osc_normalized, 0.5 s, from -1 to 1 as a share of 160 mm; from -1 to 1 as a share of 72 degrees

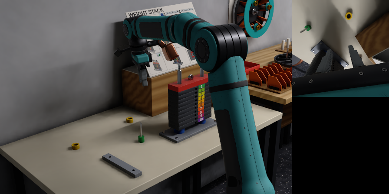R 800 -179 198, -4 -9 -99, 91 -41 0, 42. Camera -451 761 719, 75 -57 -35, -61 -79 -3

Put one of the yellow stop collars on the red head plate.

[0.342, 0.109, -0.555, 0.049, -0.032, -0.191, 0.24]
